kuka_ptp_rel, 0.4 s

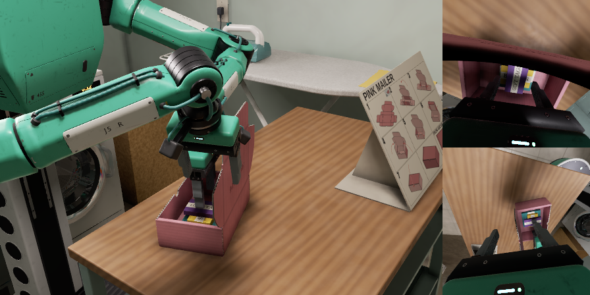R joints 71 38 -64 90 90 -93 -50, 632 -172 229, -7 31 -95, -99 -17 2, 80. L joints 67 15 -85 94 67 -90 88, 531 -26 78, 0 0 -100, 17 -99 0, 68. Torso joints 684. Base. Camera 987 -801 633, -42 79 -44, 89 45 -5

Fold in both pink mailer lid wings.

R: PTP_REL {A1 0.09, A2 -0.03, A3 0.03, A4 -0.05, A5 0.06, A6 -0.09, A7 0.01}
L: PTP_REL {A1 4.16, A2 5.38, A3 2.24, A4 9.12, A5 2.55, A6 -0.98, A7 -5.03}
SET_torso({t1 -1.1})
